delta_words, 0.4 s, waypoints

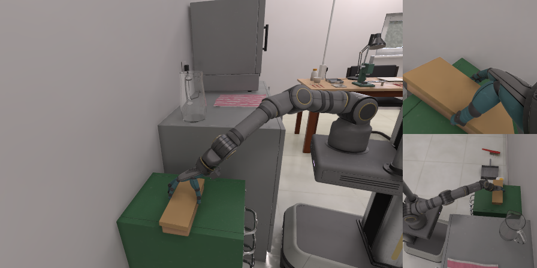R -77 457 531, -15 96 -23, -97 -10 22, 81, tips 12 -8 103, 19 88 104, 3 88 102. Camera 500, -2 40 92, 100 5 0

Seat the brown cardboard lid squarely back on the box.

R left 1 down 9 tipaway 1 tipright 4 close 13t500503501i500498501m500499500
